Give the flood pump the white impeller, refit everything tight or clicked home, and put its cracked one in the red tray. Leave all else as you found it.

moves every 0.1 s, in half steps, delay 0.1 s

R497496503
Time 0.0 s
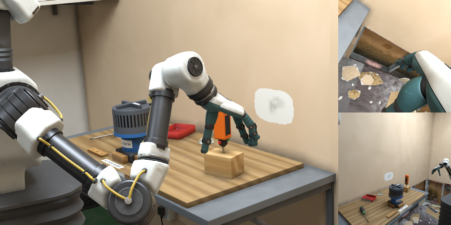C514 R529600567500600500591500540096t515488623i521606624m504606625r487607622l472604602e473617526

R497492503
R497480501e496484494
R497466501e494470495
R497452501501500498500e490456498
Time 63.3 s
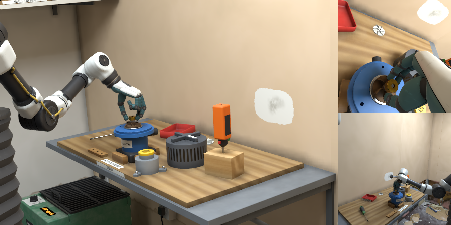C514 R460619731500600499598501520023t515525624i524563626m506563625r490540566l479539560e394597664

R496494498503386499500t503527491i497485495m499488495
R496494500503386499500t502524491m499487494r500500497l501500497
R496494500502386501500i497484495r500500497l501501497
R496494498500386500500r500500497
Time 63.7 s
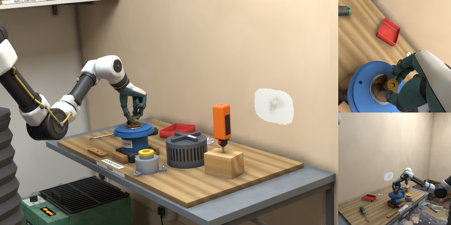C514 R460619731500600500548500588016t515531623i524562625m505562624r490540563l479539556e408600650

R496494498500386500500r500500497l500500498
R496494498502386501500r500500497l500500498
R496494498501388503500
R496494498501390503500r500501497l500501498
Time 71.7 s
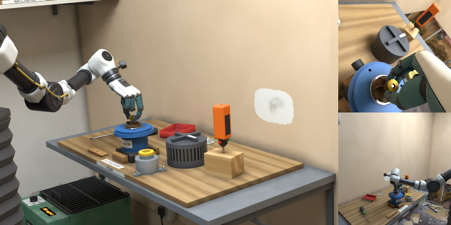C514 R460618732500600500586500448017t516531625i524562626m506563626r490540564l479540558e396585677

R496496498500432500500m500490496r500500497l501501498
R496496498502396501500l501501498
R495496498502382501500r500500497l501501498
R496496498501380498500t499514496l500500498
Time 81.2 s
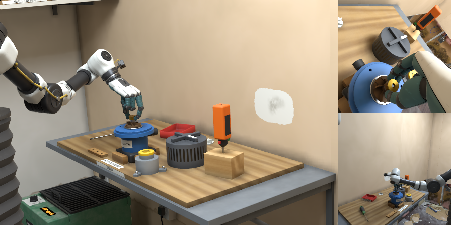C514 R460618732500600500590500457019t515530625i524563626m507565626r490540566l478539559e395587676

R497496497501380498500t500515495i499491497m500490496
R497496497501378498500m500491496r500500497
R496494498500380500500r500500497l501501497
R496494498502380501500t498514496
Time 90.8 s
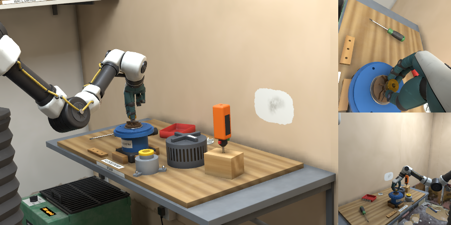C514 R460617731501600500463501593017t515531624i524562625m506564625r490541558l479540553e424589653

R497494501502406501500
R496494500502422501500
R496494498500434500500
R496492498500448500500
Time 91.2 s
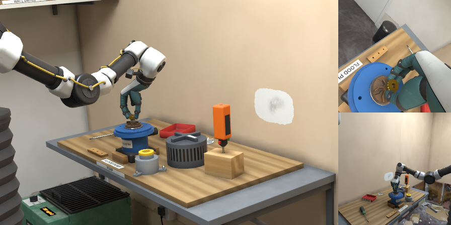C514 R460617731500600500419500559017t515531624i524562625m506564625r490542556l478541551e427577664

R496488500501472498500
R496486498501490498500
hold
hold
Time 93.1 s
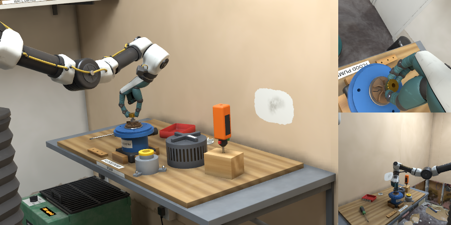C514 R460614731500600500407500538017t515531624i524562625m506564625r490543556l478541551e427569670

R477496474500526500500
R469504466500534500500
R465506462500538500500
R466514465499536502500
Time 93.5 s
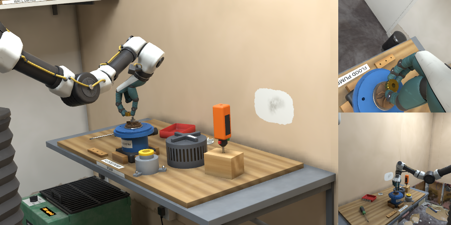C514 R456614726500600500416500554017t515531624i524562625m506564625r490543556l478541551e426584656

R472526474499526502500
R482536485500516500500
R492540494
R496532498
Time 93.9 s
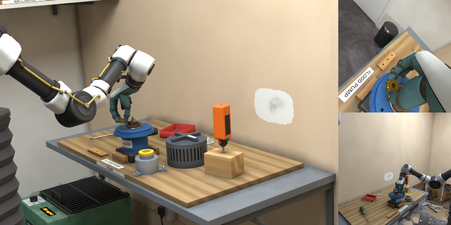C514 R451619721500600500425500567017t515531624i524562625m506564625r490543556l478541551e424591648

R498522499
R498510499
hold
hold
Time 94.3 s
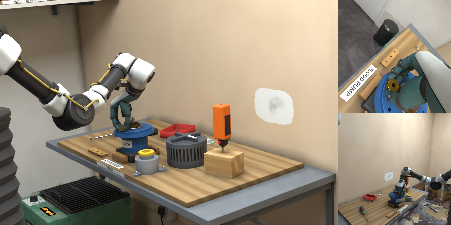C514 R451625721500600500426500567017t515531624i524562625m506564625r490543556l478541551e423592647

hold
hold
hold
R497498501
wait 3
Rt500506498i499497499m500497498
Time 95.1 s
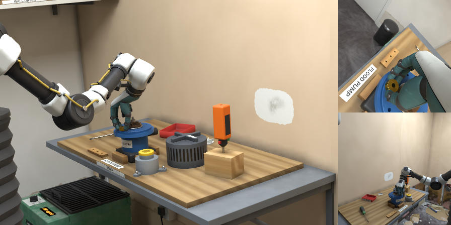C514 R451625722500600500426500567017t516531624i524562625m506564625r490543556l478541551e423592648

R496498498500502500500t499500500i500499500m500499500
Rt500498500i500502500m500502500
R498494499500500500500
R498474499t501498500i500503500m500503500
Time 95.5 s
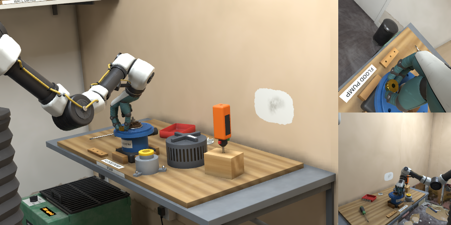C514 R451625722500600500426500567021t515529624i524564625m506566625r490543556l478541551e423592648

R498452499t501500500i500501500m500501500
R498438499t500493500i500508500m500507500r500498502l500499502
R496438498t499492500r500498506l501498505
R496458498r500500505l500499504
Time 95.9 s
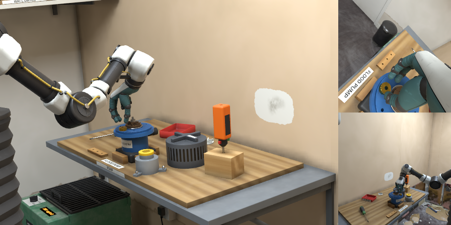C514 R451615722500600500426500567032t515524624i524570625m506572625r490541558l478540553e425590648

Ri500503500r500500503
Rr500500502l500500502
Rr500500502
Rr500500502
Rt500499501i499502501m500499500
Rt500492502i498510502m499492496
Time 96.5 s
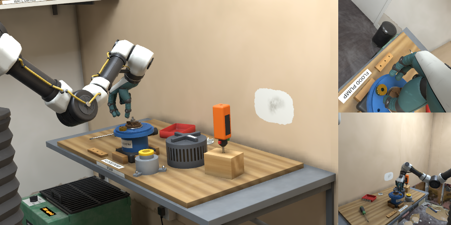C514 R451613722500600500426500567038t515520624i524573625m506573625r490541563l478540557e426589649

Rt500481501i495521501m499478480r500500501l500500501
Rt500473499i495527498m499472461r500500502
Rt501475497i494522496m500481456l501500502
Ri498512497m500494473
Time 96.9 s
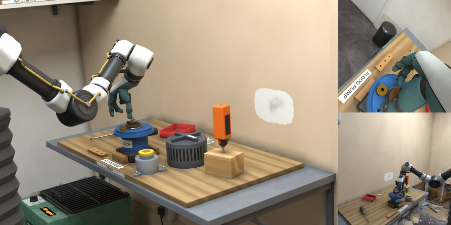C514 R451613722500600500426500567054t515503626i520594627m505551604r490541564l478540558e426589649

Ri497504499m501499488r500499501
Rm501499496
hold
Rl500499501
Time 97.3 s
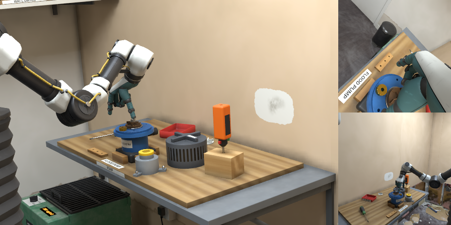C514 R451613722500600500426500567072t516488623i515606624m506543575r490540566l479540559e426589649

R499496502t500502501i500498501
R502496505t499502501
R505496509t499507502
R507496510t500510502i500496501m500500499r500500499l500501499
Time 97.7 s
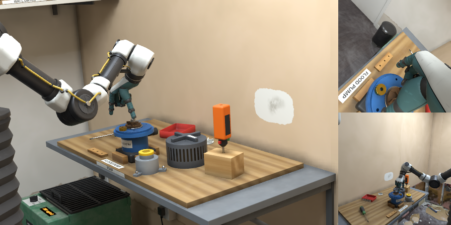C514 R452613723500600500426500567068t515490624i515603625m506543574r490540566l479539560e426589650

R507496510t500504501i500496501m500501500r500501500
R507496510t500504501i500496501m500500499
R506496511t500501499i500500499m500500501r500500501l501500500
R508496512
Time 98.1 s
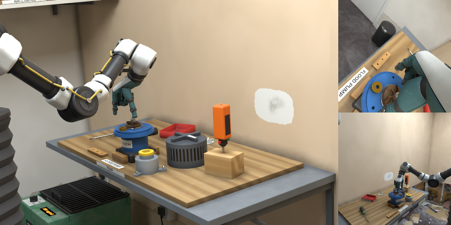C514 R454613725500600500426500567057t515497625i515595627m506543574r490541566l479540559e426587653

R508496512t500501499i500498498
R508496512t500503499
R507496510t500505500i500496498
R507496510t500505499
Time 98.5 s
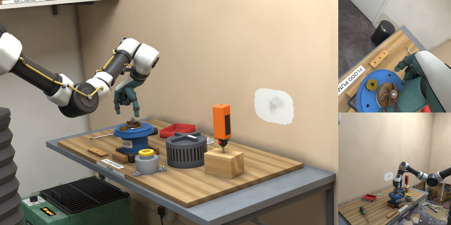C514 R456613727500600500426500567053t515500624i515592626m506543575r490540566l479539559e426585655

R507496510t500506496i500495494
R507496510t500506498i500496500m500500499
R507496510t500507502i500493500m500500498r500500498l500500499
R507498510t500500499i500496493m500501500r500500499l500500501
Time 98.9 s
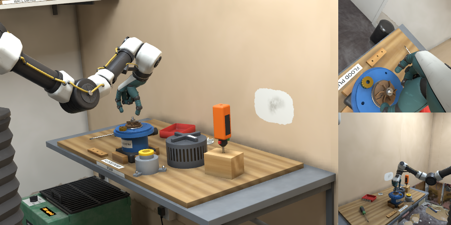C514 R458613730500600500426500567042t515508623i515586624m506543574r490540566l479539559e427582659

R505500509t500501493i500498492m500500501l500500501
R503502508i500501492m500500501r500500501
R502504505t499503491i500498493
R502506505t500505492i500496493
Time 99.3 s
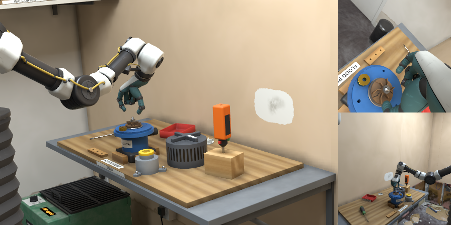C514 R460614732500600500426500567038t515510615i516582614m506544574r490540566l479539560e427580661

R501508503t500506492i500496494
R499512502t501505494i501496496
R498514499t501504496i501496498
R498514499t501504499i501496500
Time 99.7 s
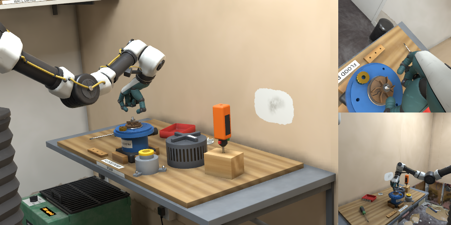C514 R460617732500600500426500567028t516517607i516576607m506544574r490540566l479539560e426579662

R496514498t500505499i500495500
R496512498t500505500i500495500
R496514498i500495500
R498518499
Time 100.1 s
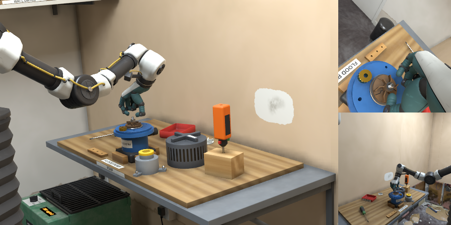C514 R460620732500600500426500567021t516521606i517571608m506544574r490540566l479539560e426580662

R496520498i500498500
R496516498t500501500
R496508498
Rt500502499i500497499m500500499r500500499l500500499
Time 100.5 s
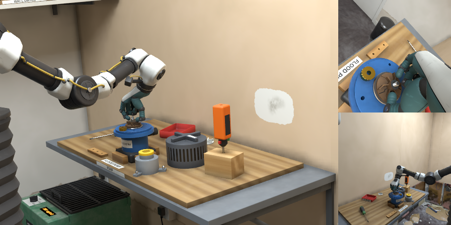C514 R460624732500600500426500567018t516523606i517569608m506543574r490540566l479539560e426580662

Rt501502500i500499500m499500500r499500500
Rt501502500i501498500m500500499r500500499
Rt501504501i500496501m500500501r500500501
hold
Rt500504500i500495500
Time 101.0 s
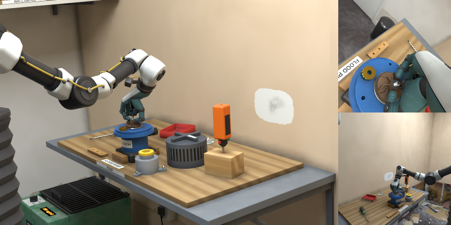C514 R460625732500600500426500567012t517527607i518565608m506543574r490540566l479539559e425580662

Rt500503500i501495500
Rt500503500i501495500
Rt500503500i500495500
Rt500500499i500499499
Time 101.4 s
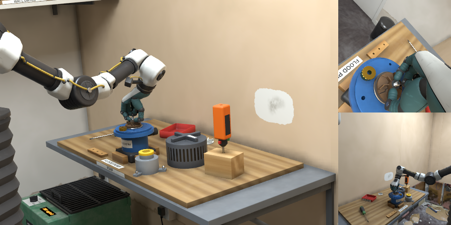C514 R460625732500600500426500567007t517530607i518561608m506543575r490540566l479539559e425580662

Rt500501498i500497498m500500499r500500499
Rt501503498i501495497m500500497r500500497l500500498
Rt501505498i501494497l501500497
R498496499m500500497r500500497
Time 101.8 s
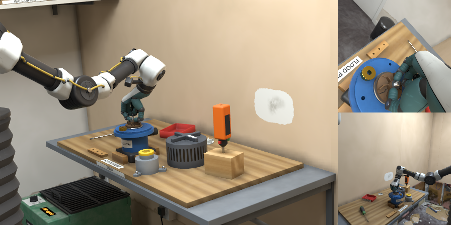C514 R460625732500600500426500567005t518531606i518559608m506543573r490540565l478539558e425580662

Rt500505498i501493497m500500497r500500497l501501498
Rm500500497r500500497l500500498
R496496498500498500500m500500497r500500497l500500498
Ri501492496m500500497r500500497l500500498
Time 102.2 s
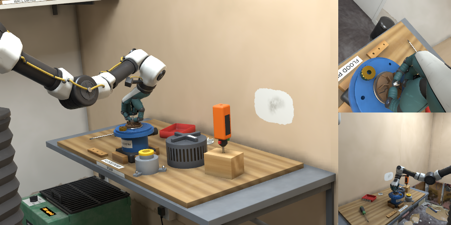C514 R460625732500600500426500567004t518532606i518560608m506543570r490540562l479540555e425580662

hold
Rm500500497r500501497l500501498
hold
Rm500500497l500501498
